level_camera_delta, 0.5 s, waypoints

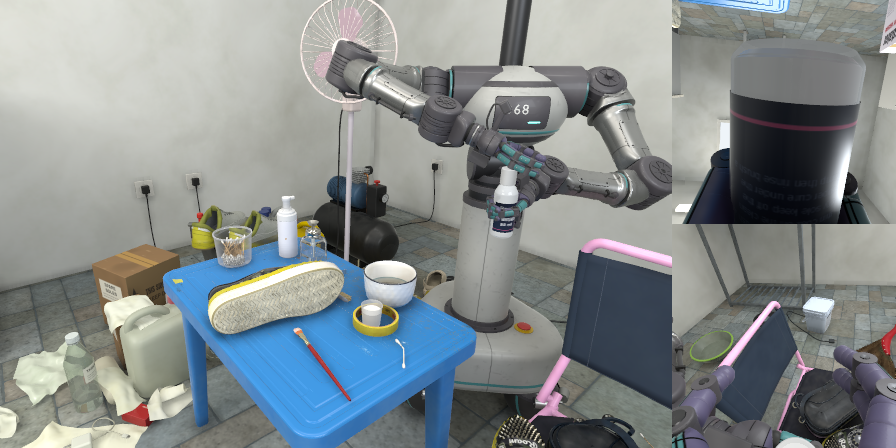R 318 138 650, 83 34 -45, -49 6 -87, 59, tips 0 -36 96, 8 34 97, -8 34 97. L 261 223 650, -75 20 -63, 65 1 -76, 0, tips 0 -5 89, 8 5 89, -8 5 90. Camera 904, 0 35 94, 100 0 0

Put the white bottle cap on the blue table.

R485479503553539534493t500502500i500496500m500496500 L500500500t500483488i500516487m500515490
